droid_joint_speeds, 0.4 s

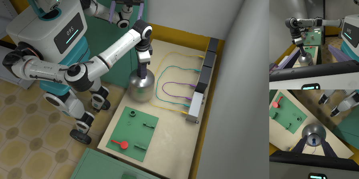R joints 99 2 -84 68 -84 100 -147, 493 27 188, -1 0 -100, -55 84 0, 64. L joints 32 34 22 127 -66 99 -14, 346 165 346, 19 -93 -31, -98 -20 0, 128. Torso joints 382. Base. Camera 709 -528 927, -23 50 -83, 92 38 -3

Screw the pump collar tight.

[0.00, 0.00, 0.00, 0.00, 0.00, 0.00, 0.01, 0.68, 0.00, 0.00, 0.00, 0.00, 0.00, 0.00, 0.00, 0.00, 0.000, 0.000, 0.000, 0.000]
